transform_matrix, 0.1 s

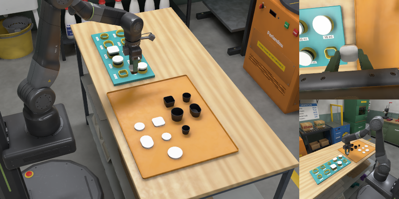R 511 95 929, 0 -1 -100, 0 -100 1, 42. Base. Camera 69 -1273 2015, 27 69 -67, 94 -35 1
matrix: 1.000 -0.005 0.000 0.511 -0.005 -1.000 -0.011 0.095 0.000 0.011 -1.000 0.929; gripper: 0.042
base: 0.000 0.000 0.000

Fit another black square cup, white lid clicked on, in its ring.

matrix: 1.000 -0.003 -0.002 0.489 -0.004 -1.000 -0.004 0.139 -0.002 0.004 -1.000 0.923; gripper: 0.032
